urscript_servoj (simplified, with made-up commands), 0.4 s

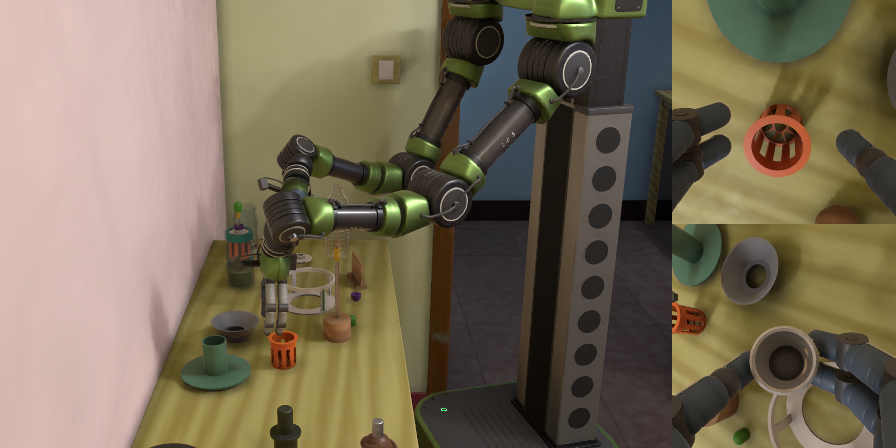R joints -17 24 89 57 -74 94, 657 89 157, 42 42 -81, 18 -91 -38, 27, tips 0 -23 145, 12 22 146, -12 21 146. L joints 17 45 55 39 -103 79, 720 346 100, 12 5 -99, 1 -100 -5, 68, tips 0 43 145, 12 -42 146, -12 -42 146. Torso joints 537. Camera 958 1827 823, -23 -91 -33, -97 24 0
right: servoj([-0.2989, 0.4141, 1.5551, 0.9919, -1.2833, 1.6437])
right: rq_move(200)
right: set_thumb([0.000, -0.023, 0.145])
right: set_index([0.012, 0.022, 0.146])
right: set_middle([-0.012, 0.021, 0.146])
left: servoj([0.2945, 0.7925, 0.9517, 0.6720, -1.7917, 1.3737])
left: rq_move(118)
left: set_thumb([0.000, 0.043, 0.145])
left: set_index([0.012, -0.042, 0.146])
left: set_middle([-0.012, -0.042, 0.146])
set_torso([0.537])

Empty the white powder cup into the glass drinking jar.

right: servoj([-0.4348, 0.5474, 1.2344, 0.8827, -1.2915, 1.3206])
right: rq_move(229)
right: set_thumb([0.000, -0.012, 0.141])
right: set_index([0.012, 0.013, 0.144])
right: set_middle([-0.012, 0.011, 0.143])
left: rq_move(116)
left: set_index([0.012, -0.043, 0.146])
left: set_middle([-0.012, -0.043, 0.146])
